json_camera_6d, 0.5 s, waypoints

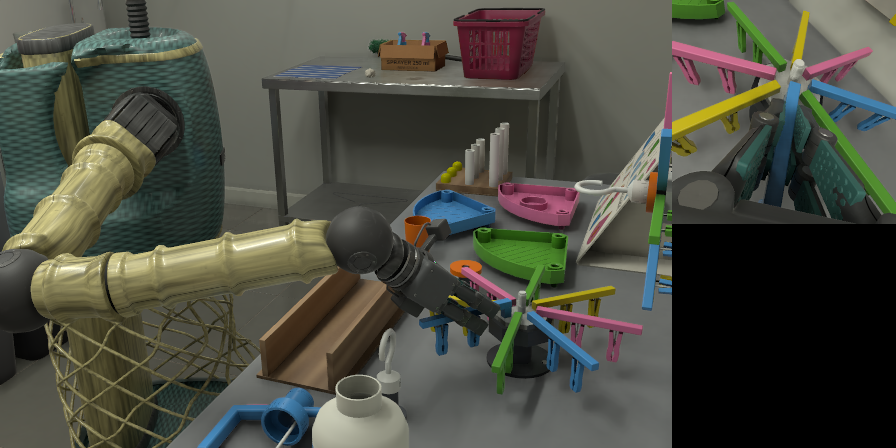R 203 127 1088, 75 46 48, 36 33 -87, 10. Camera 615, -5 -93 -36
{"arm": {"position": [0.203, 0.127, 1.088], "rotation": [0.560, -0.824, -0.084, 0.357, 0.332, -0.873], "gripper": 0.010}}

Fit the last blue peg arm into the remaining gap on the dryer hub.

{"arm": {"position": [0.202, 0.130, 1.090], "rotation": [0.558, -0.826, -0.086, 0.352, 0.329, -0.876], "gripper": 0.000}}
